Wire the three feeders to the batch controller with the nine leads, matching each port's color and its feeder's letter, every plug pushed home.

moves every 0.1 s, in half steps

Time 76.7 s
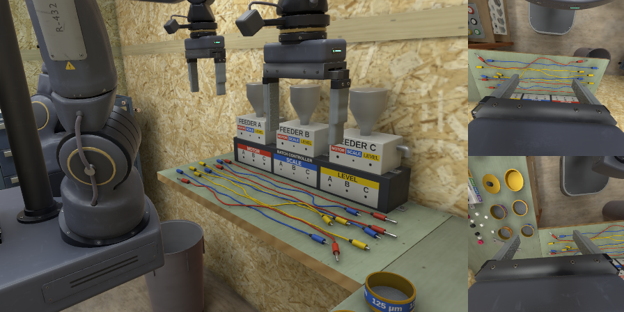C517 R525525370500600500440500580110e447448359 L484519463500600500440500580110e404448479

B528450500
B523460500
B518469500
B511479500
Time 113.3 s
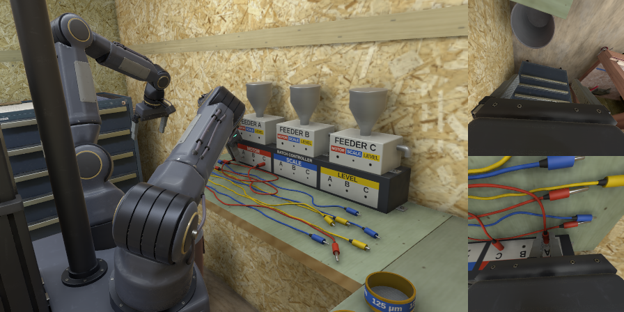C517 R497588542533591526438500578012e489527448 L415565556468590529433500426110e393480480

R523496514
R521496512503500495500
R521494512
R516494507
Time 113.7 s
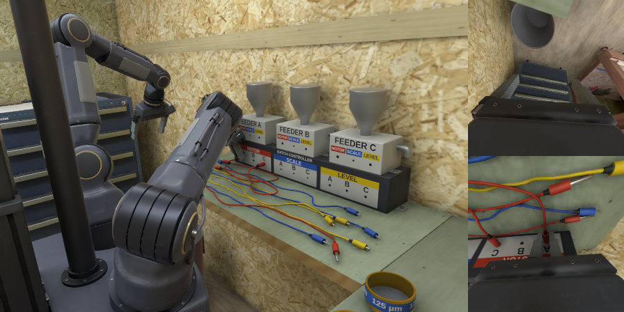C517 R500588543533591526438500579012e487531450 L415565556469590529433500426110e393480480

hold
R509496502
R504496499504500499510
R502496500502500500500
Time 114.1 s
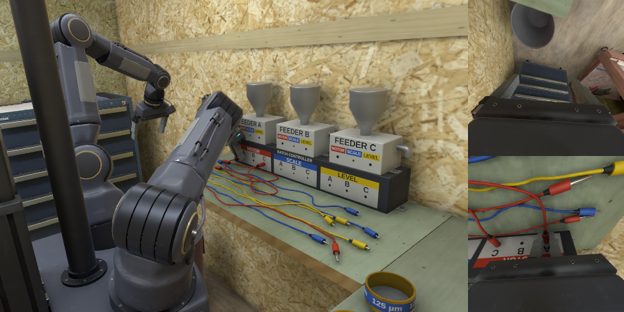C517 R500588543533591526438500578012e488530450 L415565556468590529433500426110e393480480

hold
hold
R502498498
hold
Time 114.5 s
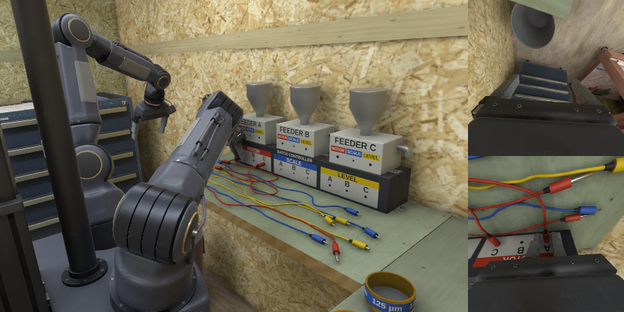C517 R500588544533590527438500579022e488530450 L415565556468590529433500426110e393480480

hold
hold
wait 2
R490484490
R477468478500502500500
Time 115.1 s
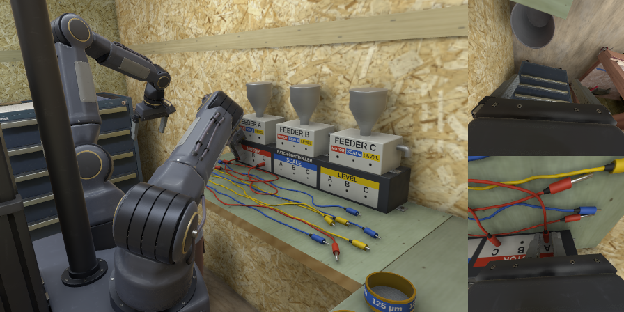C517 R500587543533590527438500579022e488529449 L415565556468590529433500426110e393480480

R470452451500506500500
R471448426500510500500e529424449
R489454402500518500500e539420437
R508470395500528500500e536432436
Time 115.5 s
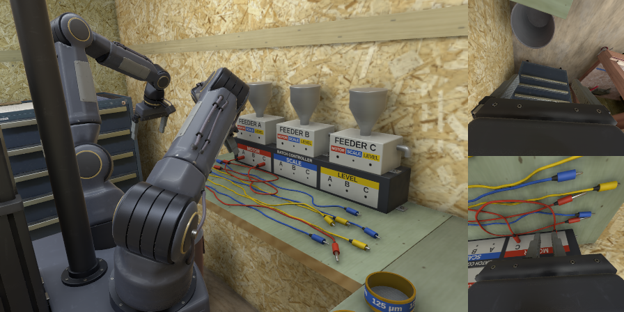C517 R495578530536590525444500583022e493515440 L415565556468590529433500426110e393479480

R525486389500536500500
R537496387498540500500 L500496498
R543502389498542500500
R545502389498544502500
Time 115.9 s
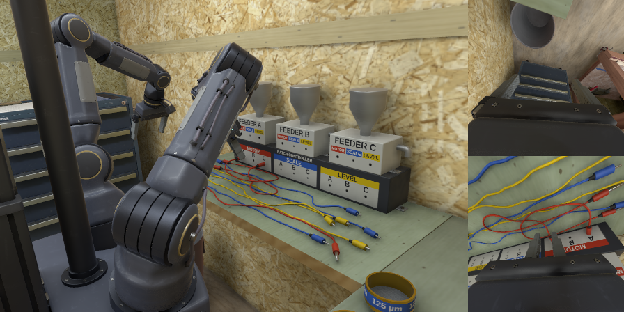C517 R501576508541590514467500594022e499503427 L415565556468590529433500426110e393480480

R543502388500544502500e527466440
R543504388498544500500
R543504389498542500500
R544502391498542500500
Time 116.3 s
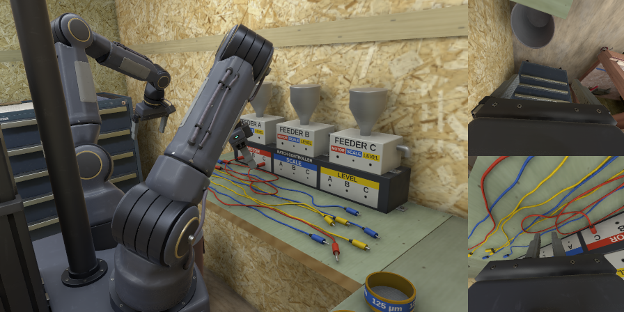C517 R510577486543590502497500600022e503496414 L415565556468591529433500426110e393480480

R543502389500542500500
R541502390500544500500e514476436
R541502390500542500500
R539502390498542500500
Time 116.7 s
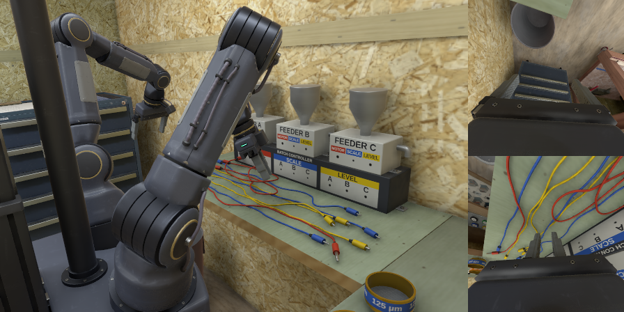C517 R519578464541590489527499596022e505490400 L415565556468590529433500426110e393479480

R540504392498542500500
R540504392498542500500
R540502392500542500500
R538502393500542500500
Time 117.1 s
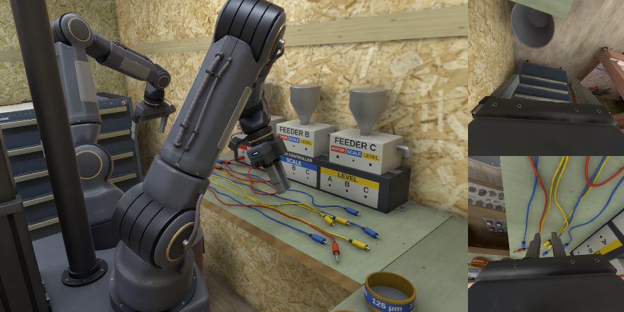C517 R527579442536590477554500584022e504486387 L415565556468590529433500426110e393479480

R538502393500542500500
R538504393500540500500e494492440
R539508397500532500500e495496442
R537516401498526500500
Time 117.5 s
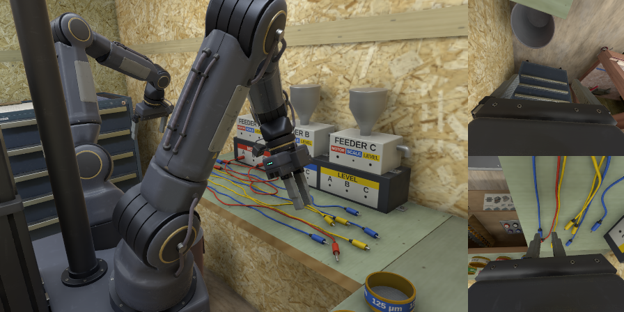C517 R535580420529591469575500567022e503484375 L415565556468590529433500426110e393479480

R525526430498516500500
R513530461500508500500
R505522485
R501508494
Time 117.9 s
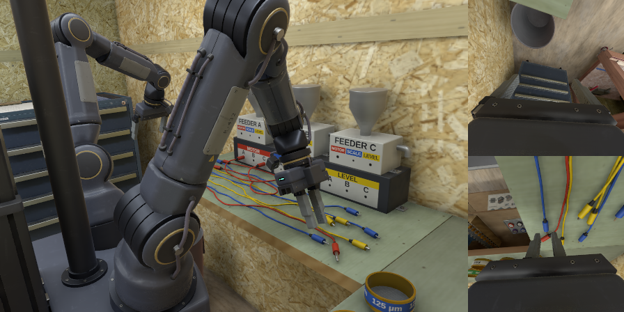C517 R539585410526590466579500561022e503485371 L415565556468590529433500426110e393480480

hold
hold
hold
hold
R498500500
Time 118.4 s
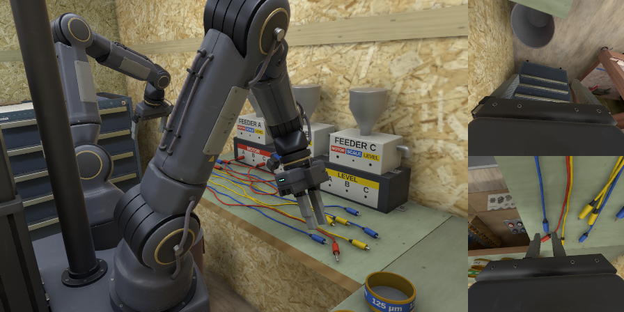C517 R538585410526590466579500561022e503485371 L415565556468590529433500426110e393480480

hold
R500500500
hold
hold
R500506500
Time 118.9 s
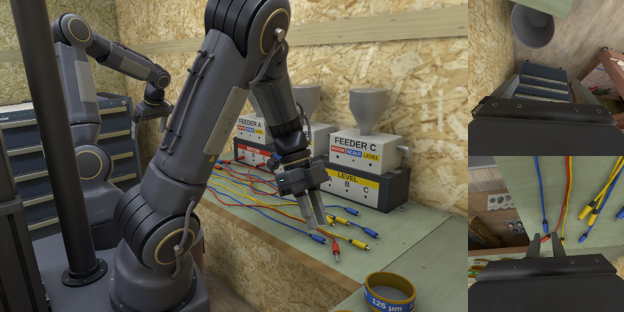C517 R539585411526590466579500561022e503485372 L415565556468590529433500426110e393480480

R500514500
R500520498
R500518498
R500518498500498500500
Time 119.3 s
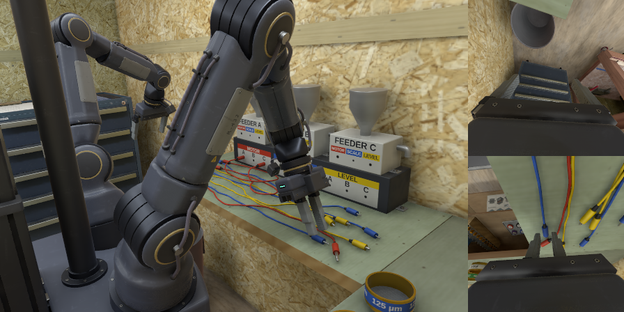C517 R539589411526590466579500561022e505486373 L415565556468590529433500426110e393480480

R498518500
R498520498
R500518498
R500512498
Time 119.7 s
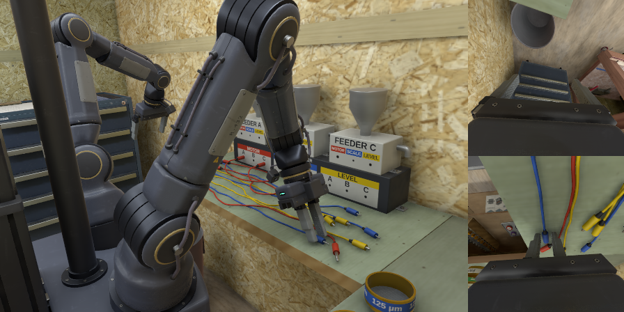C517 R539593411526590466579500562022e507487375 L415565556468590529433500426110e393480480

hold
hold
R498500498500500500478
hold
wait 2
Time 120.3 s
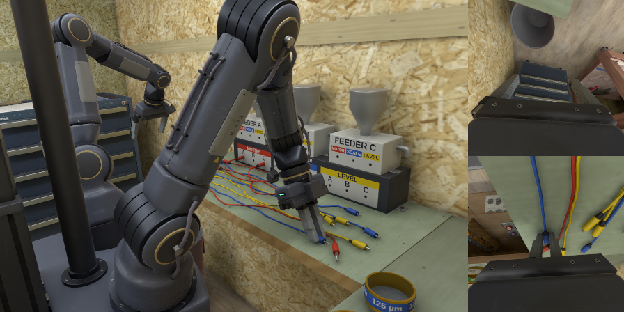C517 R539593411526590466579500561012e507487376 L415565556468590529433500426110e393480480

hold
hold
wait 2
R498482500 L509502486500500500460
R498462502500498500500 L521504471500500500460
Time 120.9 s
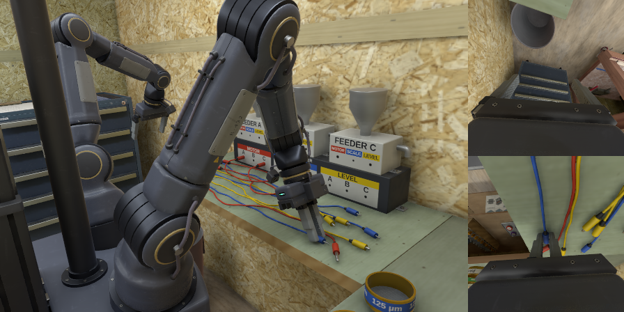C517 R539592411526590466579500562012e507487375 L416565555468590529433500425110e393480480

R498442513502488500500 L529504460500502500460
R496434523500478500500 L532506457
R492430534500468500500 L534508455500500500460
R493432538500462500500 L534508455500500500460
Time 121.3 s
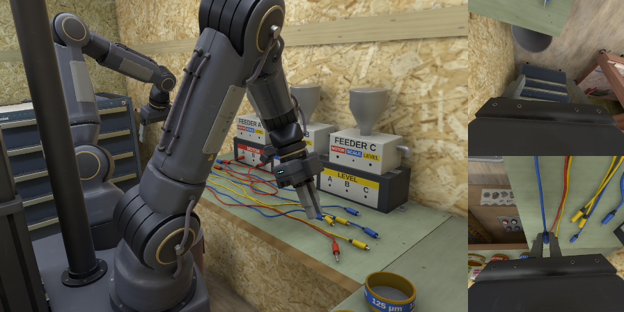C517 R538580416531590470570500572012e501483371 L422566547468590529433500426077e391479479

R490438545500458500500 L532506455500500498460
R488446551500458500500 L532506455500500498460
R486460562500458500500 L534508455500500500472
R485472570500458500500 L536508454
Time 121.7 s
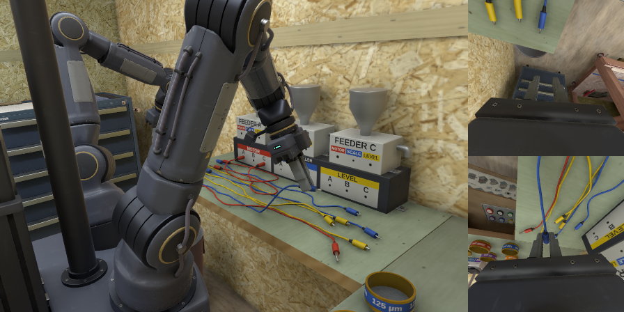C517 R536569426538591481545500589012e497482369 L429568538469590529433501426020e392479479

R484490574500458500500 L534508455
R481498577500458500500 L534508455
R480504575502458500500 L532506455
R481506577502458500500 L534506455
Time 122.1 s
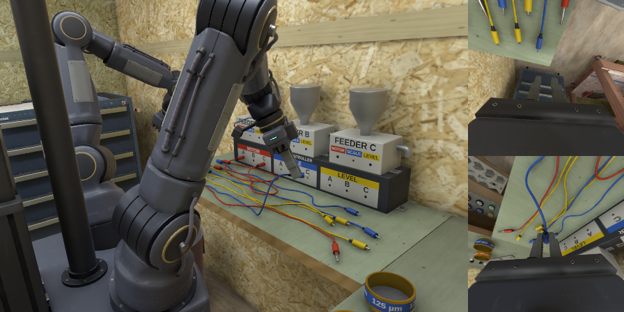C517 R532568442542591492517501599012e500483375 L437570529469590529433501426021e395479479

R482508575500460502500e525514534 L532508455
R481508577500458502500e526516538 L534508455
R484512574500458500500e524516538 L534508455
R488516574502458500500 L534508455
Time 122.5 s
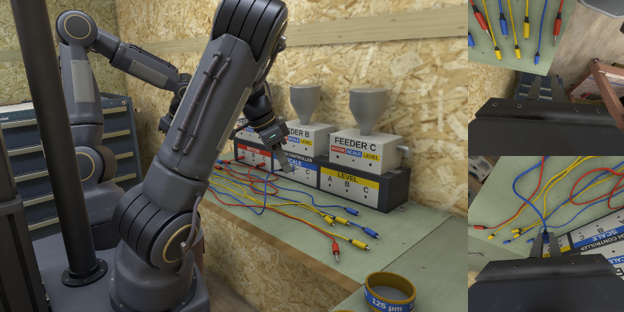C517 R529570458542591504488501599012e505486383 L444571520469590529433500426021e399478479

R500526571502458500500 L534510455
R510536563502458500500 L532512457
R523544553502458500500 L532516457498500498500e537498489
R533550542502458500500 L531524459
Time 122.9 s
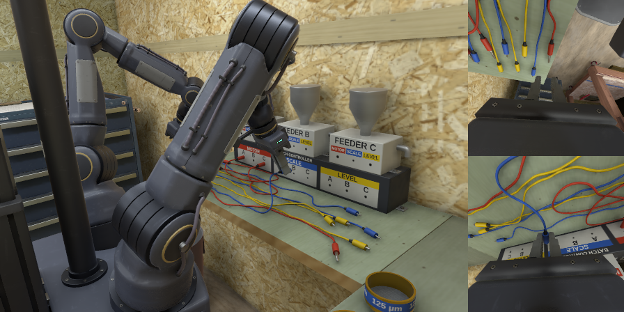C517 R531577472538591517459500591012e511491390 L451574511469591529433500426021e406478477

R540550535500464500500 L524532467
R539550533500468500500 L519540474
R537538531500478500500 L509544484
R531520524 L502540491
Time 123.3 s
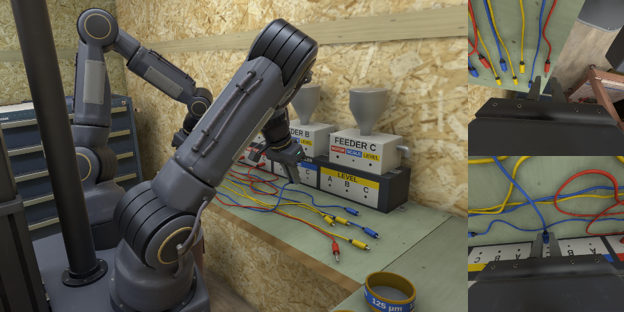C517 R539587479533591525439500580012e518498394 L455582506469591528433500426021e414478476

R519506515 L500524498
R507502505
hold
hold
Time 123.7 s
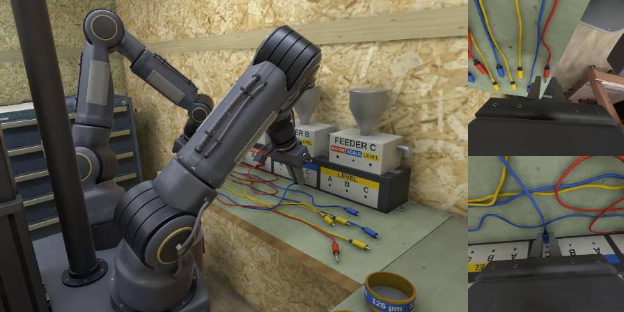C517 R542588481533591525439500579012e519500396 L455585506469591528433500426021e417479476

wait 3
L498500500
hold
hold
L498498498
hold
R500496500502498500500 L498502498
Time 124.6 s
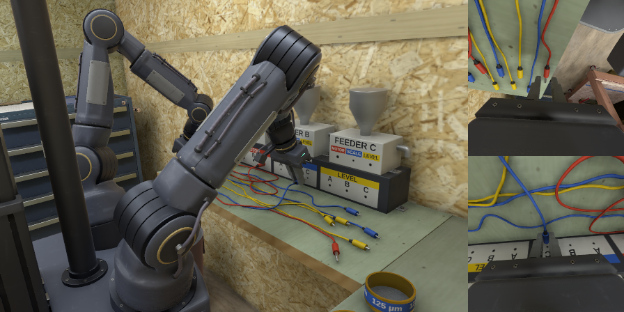C517 R542588481533591525439500579012e519500396 L455585506469591528433500426021e417479476

R503496504502498498500 L496508501
R507496505 L494512501
R507498507 L494512501
R509498506502500500500 L496512501502502500500
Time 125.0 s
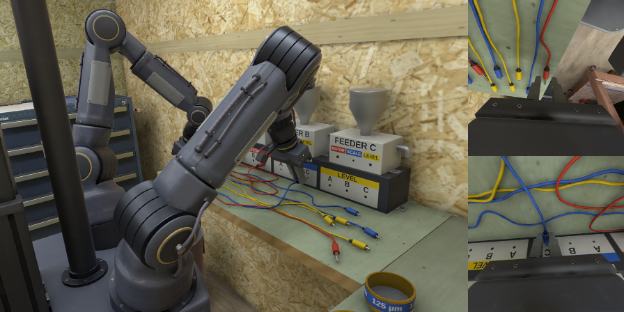C517 R543588482534591526438500579012e520500396 L454588506469591528433500426021e418479476

R510498508 L496514501
R512498508e511512504 L496514499
R514496511 L498514498
R514496511502500498500 L500514498
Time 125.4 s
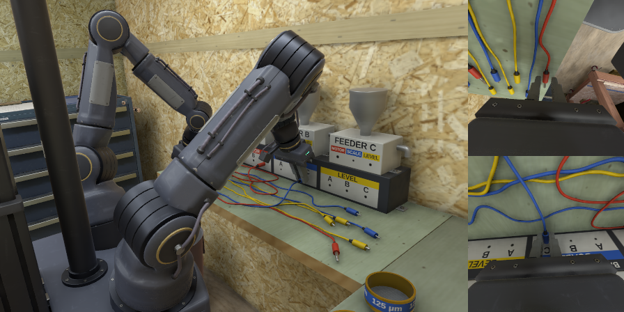C517 R545588484533591526438500579012e521502397 L454591506469591529432501427021e420480476

R514496511503500495500 L500518500
R512494510 L498514500
L498508500
R509496506
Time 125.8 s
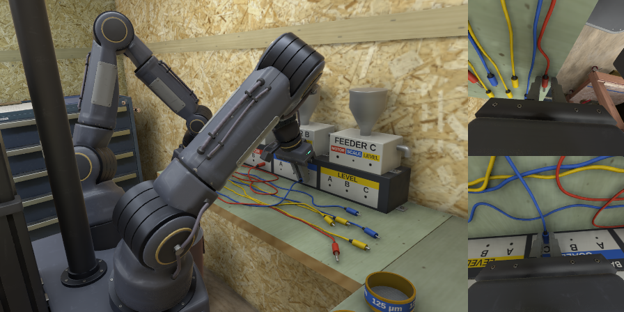C517 R546588484534591526438500579012e521503398 L453593506469591529432501427020e423480476

R505496503504500497500
R502496502502500498510 L500500500500500500479
hold
hold
